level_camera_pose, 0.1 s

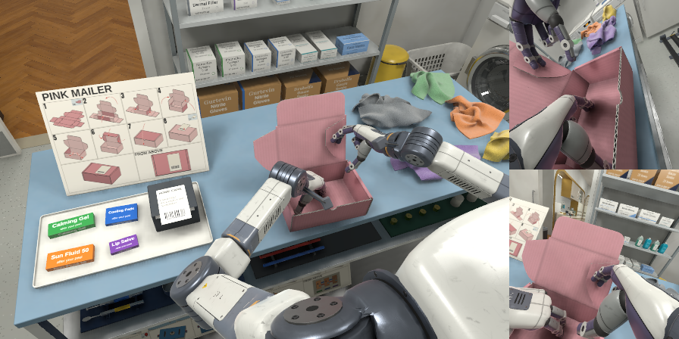R 249 689 696, -47 87 12, -24 -26 93, 78, tips 15 -1 124, 25 93 125, 6 91 125, -10 40 66, -21 39 59. L 164 818 625, 1 100 4, -65 3 -76, 96, tips 15 14 121, 24 -106 124, 6 -107 125, -10 -40 66, -21 -39 59. Base. Camera 833, 1 74 68, 100 -1 0
R562672424453587512476474593078t500500500i500500500m500500500r500500500l500500500 L541705406501600504435503424096t500500500i500500500m500500500r500500500l500500500 B500500500

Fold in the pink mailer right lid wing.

R562673425453587512476474593080i499501500m501504500l500501499 L540711405499600498436498423091t500494501m498514503
